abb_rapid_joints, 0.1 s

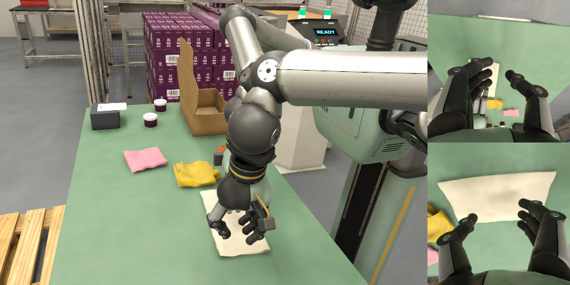R joints 116 -3 -108 93 -68 25 100, 462 89 80, 0 1 -100, 6 100 1, 74, tips 0 -49 145, 23 43 147, 0 43 147, -23 43 147. L joints 135 44 -130 101 -72 34 -39, 529 282 159, -2 -13 -99, 100 -1 -1, 23, tips 0 21 145, 23 -19 147, 0 -19 146, -23 -19 146. Torso joints 654. Base. Camera 708 689 587, -26 -84 -48, -96 27 4
T_ROB_R: MoveAbsJ [116.1,-3.1,-108.2,92.8,-68.4,24.9,100.3], vmax, fine, tool0;
T_ROB_R: g_MoveTo 74.4;
T_ROB_R: Set_thumb [0.0,-49.1,145.1];
T_ROB_R: Set_index [23.0,42.9,146.5];
T_ROB_R: Set_middle [0.0,42.9,146.6];
T_ROB_R: Set_ring [-23.0,43.2,146.8];
T_ROB_L: MoveAbsJ [135.2,44.5,-130.2,101.0,-72.5,34.3,-39.1], vmax, fine, tool0;
T_ROB_L: g_MoveTo 23.0;
T_ROB_L: Set_thumb [0.0,21.2,144.5];
T_ROB_L: Set_index [23.0,-18.8,146.5];
T_ROB_L: Set_middle [0.0,-19.5,146.3];
T_ROB_L: Set_ring [-23.0,-19.1,146.4];
Set_torso [654.2];
Set_base [0.0,0.0,0.0];

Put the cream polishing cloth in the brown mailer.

T_ROB_R: MoveAbsJ [114.9,-3.2,-108.8,93.0,-67.7,23.5,100.5], vmax, fine, tool0;
T_ROB_R: g_MoveTo 67.7;
T_ROB_R: Set_thumb [0.0,-47.6,145.1];
T_ROB_R: Set_index [23.0,40.0,146.5];
T_ROB_R: Set_middle [0.0,40.0,146.6];
T_ROB_R: Set_ring [-23.0,40.1,146.8];
T_ROB_L: g_MoveTo 22.9;
T_ROB_L: Set_thumb [0.0,21.4,144.6];
T_ROB_L: Set_index [23.0,-18.9,146.5];
T_ROB_L: Set_middle [0.0,-19.4,146.3];
T_ROB_L: Set_ring [-23.0,-18.8,146.4];
Set_base [0.1,0.0,0.0];
